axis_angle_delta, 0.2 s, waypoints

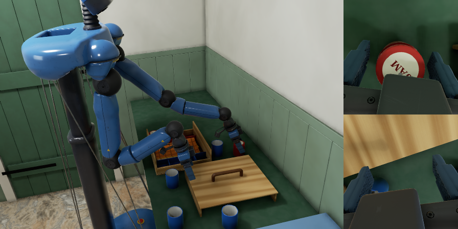R 383 -270 153, 26 -2 -97, -9 -100 0, 91. L 717 14 56, 41 -9 -91, -22 -98 0, 88. Base. Camera 231 -1323 955, 7 90 -44, 99 -12 -8

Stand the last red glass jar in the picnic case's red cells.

left position: 0.0 0.0 0.0; gripper: 8.0
base: 0.0 0.0 0.0
